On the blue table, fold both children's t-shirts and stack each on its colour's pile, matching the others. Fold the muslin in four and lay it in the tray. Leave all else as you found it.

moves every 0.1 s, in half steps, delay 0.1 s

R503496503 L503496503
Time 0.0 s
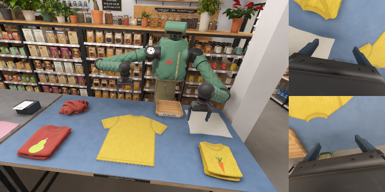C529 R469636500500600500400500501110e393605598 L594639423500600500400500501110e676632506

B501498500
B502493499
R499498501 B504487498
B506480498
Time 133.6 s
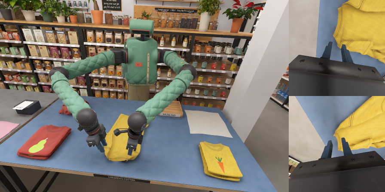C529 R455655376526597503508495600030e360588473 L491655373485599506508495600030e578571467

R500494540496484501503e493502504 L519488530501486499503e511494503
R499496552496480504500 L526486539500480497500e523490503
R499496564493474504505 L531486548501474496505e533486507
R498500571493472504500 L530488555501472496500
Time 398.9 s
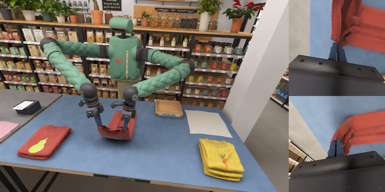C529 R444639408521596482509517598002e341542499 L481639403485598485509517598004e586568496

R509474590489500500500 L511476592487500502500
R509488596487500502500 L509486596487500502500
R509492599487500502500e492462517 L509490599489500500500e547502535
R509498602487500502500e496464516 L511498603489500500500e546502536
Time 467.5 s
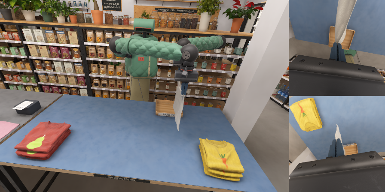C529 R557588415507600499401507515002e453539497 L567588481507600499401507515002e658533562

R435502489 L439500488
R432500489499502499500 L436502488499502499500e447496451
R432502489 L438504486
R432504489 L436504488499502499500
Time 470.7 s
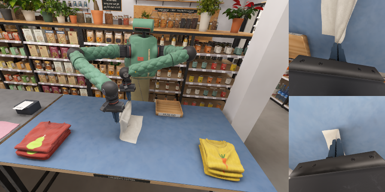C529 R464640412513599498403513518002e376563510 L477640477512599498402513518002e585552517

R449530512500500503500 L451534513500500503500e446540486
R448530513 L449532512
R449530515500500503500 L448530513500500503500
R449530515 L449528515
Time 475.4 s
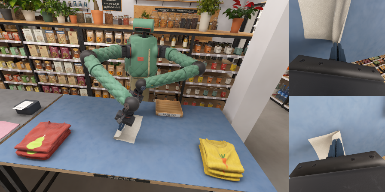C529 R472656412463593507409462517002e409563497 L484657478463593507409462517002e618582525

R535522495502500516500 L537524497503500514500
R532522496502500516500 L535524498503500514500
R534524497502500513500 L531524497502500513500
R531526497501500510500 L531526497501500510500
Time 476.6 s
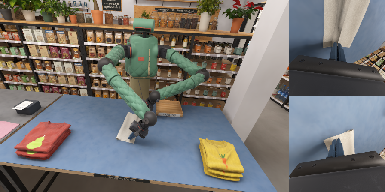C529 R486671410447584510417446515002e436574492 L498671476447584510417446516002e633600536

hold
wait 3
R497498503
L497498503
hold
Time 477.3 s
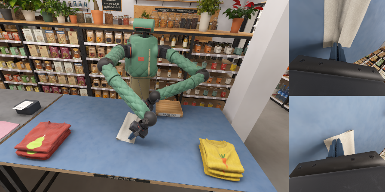C529 R486671410447584510417446516002e435574492 L498671476447584510417446516002e633600536

R499496501
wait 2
R500494503 L500494503
R497492503 L499492501
R494488503 L497488503
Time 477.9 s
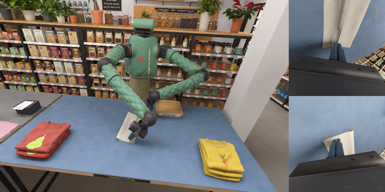C529 R486671410447584510417446515002e435574492 L498671476447584510417446516002e633600536

R494484503500500497500 L493486504500500497500
R493480504500500494500 L490482504500500494500
R490476504499500493500 L489476506499500493500
R486472506499500493500 L487472504499500493500
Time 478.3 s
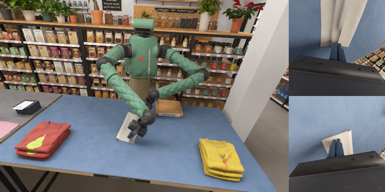C529 R484668410449586510416448516002e431571492 L496668476449585510416448516002e631596534

R483470506499500493500 L484470504497500492500
R480466506497500492500 L480468506499500490500e470470479
R476464507497500489500 L476464507497500489500e464466476
R473466507498500487500 L475466509498500487500
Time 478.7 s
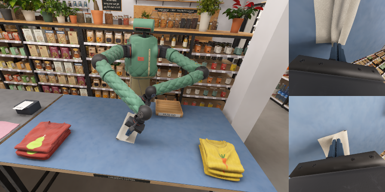C529 R481663411454588508413453516002e424567493 L493663477454588508413453516002e628591531

R473470507498502487500 L475468509498502487500
R473466507497502489500 L473468507498502487500
R472468509496500487500 L472468509497500486500
R472468509497500486500 L472470509497500486500
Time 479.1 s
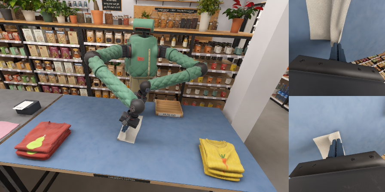C529 R475656412462592507409462518002e412563496 L487656478462592508409462517002e621583527

R469468509498500484500 L469470509497500486500
R466472509497500486500 L466474509497500486500e446470478
R465478510497500486500 L465476510496500484500
R466484509497500486500 L465482510496500484500
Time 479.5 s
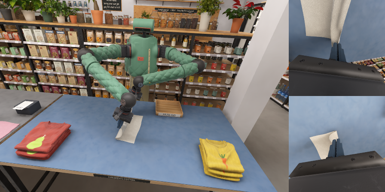C529 R468650413472596505406472518002e399560500 L480651479472596506406472518002e611574522

R463490509497500486500 L465490510497500486500
R458492512497500486500 L459494510497500486500
R453494513497500486500 L453494510497500486500
R452494512497500486500e456514522 L451494513497500486500e419488482
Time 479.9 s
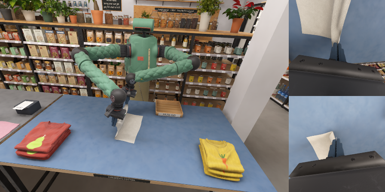C529 R459648415483598503403483518002e386561505 L472649481483599503403483518002e598568518

R455496512497500486500e462514519 L456494513497500486500e424486486
R470496507497500486500 L470496510497500486500
R489498506499500490500 L487502504499500490500
R503518503 L504520501500500497500
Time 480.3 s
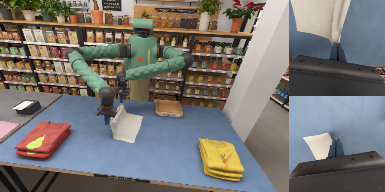C529 R450648416495600501402495519002e374562512 L462648483495600501402495518002e583563516

R516536498501500504500 L517534500500500506500
R523538497501500510500 L523536500500500511500
R525528497500500514500 L524530498503500514500
R527520498502500516500 L527524498504500516500
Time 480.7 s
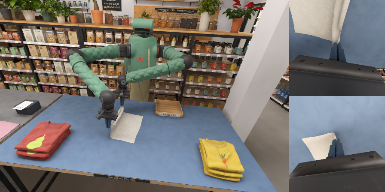C529 R452655416492600502402492518002e378564509 L464655482492600501402492519002e587568516

R530518498503500517500 L531520497503500517500e547546510
R534518497502500518500 L534518497503500517500e550544512
R537518497503500520500 L537518497503500517500e551548514
R535516495504500518500e583520467 L535518495504500518500e551552517
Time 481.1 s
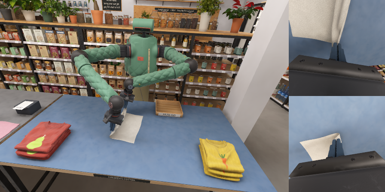C529 R459660415478597504404477518002e392565502 L471660481478597504404478518002e601577519

R530518496503500517500 L532520496504500518500
R530512496502500518500 L530514496502500518500
R528518500502500518500 L527520498503500517500
R528516497503500517500 L527516498504500518500
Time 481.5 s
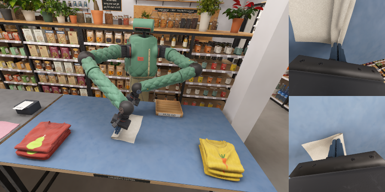C529 R466665413465593506408464518002e406567497 L478665480465594506408465518002e613587523

R528516497503500517500 L527516498504500518500
R528516497504500518500 L528516497503500517500
R528514497503500520500 L528514497503500517500
R527510498503500517500 L527514498503500517500
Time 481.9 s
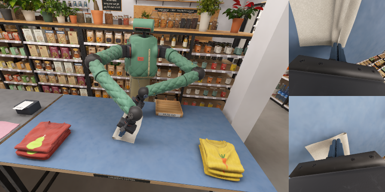C529 R472669412453588509414452517002e420570494 L484669479454588509413453516002e622596529

R524508498502498513500 L524510498502500516500e524544521
R518508498500498511500 L520508500502500513500e517534517
R516506498500500511500 L517508500501498510500
R514504500501500510500 L514506500501500507500
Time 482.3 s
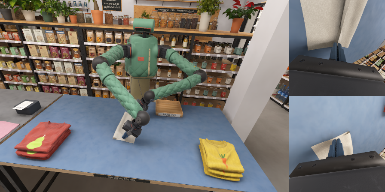C529 R476672411445583510419444515002e429573492 L489672478445583510419444515002e628602533

R511502500501500507500 L511502500501500507500
R508500500 L508500500
R504498501500500503500 L504500501500500503500
hold
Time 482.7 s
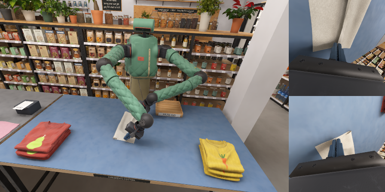C529 R479673411441580511421440515002e434574492 L491673477441580511421440515002e630604535

R500498503
hold
hold
R503498500501500501500 L507498501500500503500
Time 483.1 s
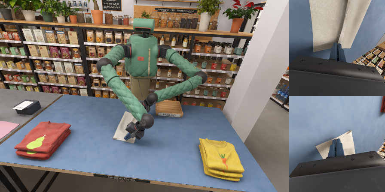C529 R479673411441580511422440515002e434575492 L491673477441580511421440515002e630605535

R506500500501500504500 L513500501501500504500
R510500499500500506500 L517502500503500506500
R510500499499500507500 L520502500501500507500
R510502499500500508500 L521502498501500507500
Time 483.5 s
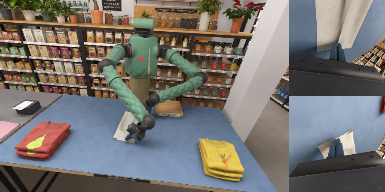C529 R480674410439578512423438515002e437576492 L494674477438578512423437514002e632607537

R510502499501500507500 L520500500501500507500
R508500497500500506500 L517500500500500506500
R506498497500500506500 L513502501500500506500
R503498500 L506500503
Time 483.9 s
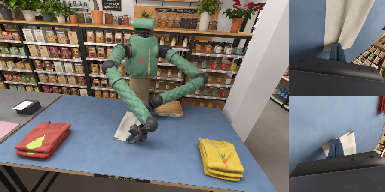C529 R483675409435575512427433514002e444579492 L498675476434574512427433514002e636611541

L503498503
hold
hold
hold
hold
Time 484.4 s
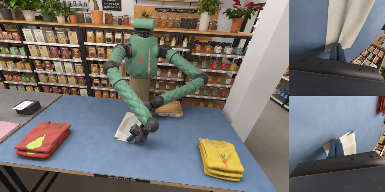C529 R483675409434574513427433514002e445579492 L499675476434574512427433513002e637611541

R494492503500500500517 L493492504500502500516
R489488503500500500532 L489488506500502500532
R486486503 L486486506
R487486504500500500528 L487488504501500499514
R490488504 L490492504
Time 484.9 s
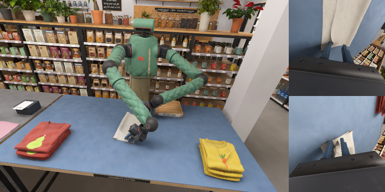C529 R481673409434574513427433514039e442577492 L497673477434574512427433514039e635611540

R493494504 L493494501
L496494501
R500494503 L500494503
R510496501 L510496501
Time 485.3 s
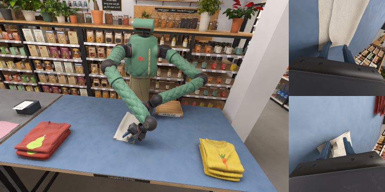C529 R480672410434574513427433514040e441576492 L495672477434574513427433514040e635610540

R524496498 L523496497
R541496495 L538494495
R549492493 L545492494499500499500
R544490495499500496500 L537490494499502496500
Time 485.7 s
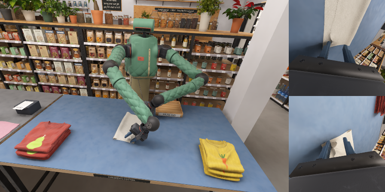C529 R486672408434574513427433514040e449579492 L501672476434574513427433514040e639610543

R527488498499502493500 L523486497497504492500
R514482500497504489500 L511480500496506487500
R508474500494506486500 L507474501496506484500
R506464500494508483500 L506464500497506483500
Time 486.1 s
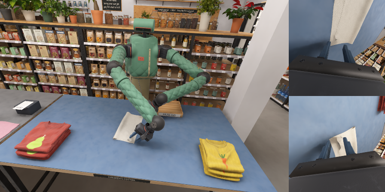C529 R492669407439578513424438517040e448577492 L506669475440579513423438518040e640604541

R507456501496508482500 L506458500497506483500
R506450500497508483500 L506450500496508484500e486456477
R504446501496506484500 L506448500496508484500
R503454503497504489500 L504456501497504489500
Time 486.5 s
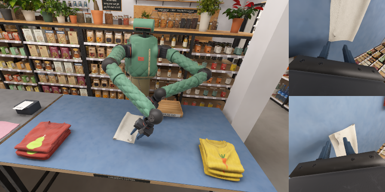C529 R494660407450586514417449523040e440571492 L508660474450586513417449523040e638593538

R501464501499504493500 L501466501499502493500
hold
R500494503 L500494503
hold
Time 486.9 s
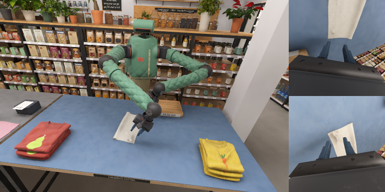C529 R494655407455588513416453525040e438569492 L509655474455588513415453525040e638590537

R500496503499500499500
hold
hold
R496496504501502499500 L500496500499502499500
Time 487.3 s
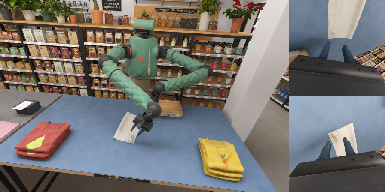C529 R494655407455588513415453526040e437569492 L508655474455588513416453525040e638590537

R492496503501504499500 L500496497499504499500
R486494503500508497500 L500496494499506499500
R482492504500510494500 L501494493497506497500
R473490504500514492500 L503492489494508497500
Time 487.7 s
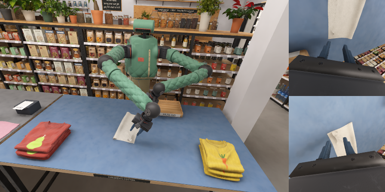C529 R493654407457589515416454528040e436569492 L509655474456589514416453527040e637590536

R468490507500520489500 L504490484494512497500
R463488509500524489500 L504490479494514497500
R460490509501524487500 L504490476493516496500
R460490509500526486500 L505492475493516496500e469496480
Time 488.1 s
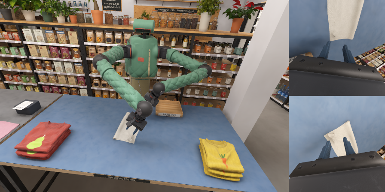C529 R487653408466592520417460540040e427569493 L509653470458590514418456536040e635589535

R460490509500528486500 L503490472493516496500
R463492509500528486500 L503490472493518496500
R469494509501526484500 L504492470493518496500
R469492509501528484500e477516503 L504494470491516494500
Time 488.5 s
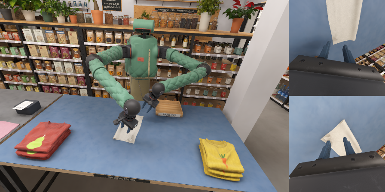C529 R477651409482595526424470558040e411570496 L510652462464592515422462550040e629586531

R473492510500528486500e475516506 L503494469491516494500
R476492510500528486500 L503494469493516496500
R477496509500526486500 L503496469493518496500
R477498509498528487500 L503498466491522497500
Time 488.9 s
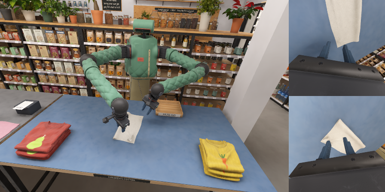C529 R472651411497596529433477570040e402570498 L510651456468594514427467560040e625585529

R480498509499528490500 L498498465490524499500
R479500510497528492500 L494498463489526500500e453510479
R480502511496530493500 L494498463489526500500e453506479
R477504511496530493500 L491498460489528500500
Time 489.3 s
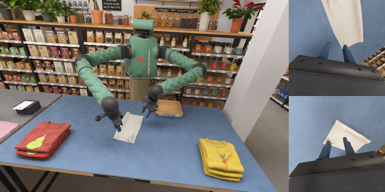C529 R467651412510596527448482583040e392572502 L510651448472595513439472574040e619585526

R480508511497530492500 L487500459489528500500
R482506510497530492500e476512513 L484498456489526500500
R485510513496530493500 L483502458489526500500
R487510513494530492500 L481502456487528499500
